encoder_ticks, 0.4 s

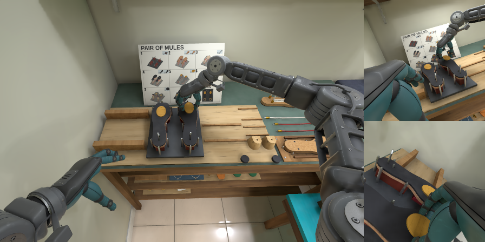R joints 66 77 -68 86 111 -59 -45, 552 -453 993, 0 2 -100, 71 71 2, 39, tips 15 16 124, 23 70 125, 6 70 125, -10 42 58. L joints 36 7 -28 120 50 -93 19, 438 -51 1107, -14 -39 -91, -70 69 -18, 96, tips 15 12 123, 21 -106 124, 4 -106 125, -13 -107 122. Torso joints 362. Head -46 50. Camera 213 -55 1522, 44 -46 -77, -72 -69 0
2795,2926,1269,3025,3314,1380,1534,39,15,16,124,23,70,125,6,70,125,-10,42,58,2457,2128,1727,3416,2615,989,2270,96,15,12,123,21,-106,124,4,-106,125,-13,-107,122,362,1520,2620

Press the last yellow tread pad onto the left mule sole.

2788,2922,1266,3023,3311,1393,1530,24,15,25,123,23,67,125,6,66,124,-10,41,58,2456,2128,1727,3416,2615,989,2270,96,15,12,123,21,-106,124,4,-106,125,-13,-107,122,362,1521,2620
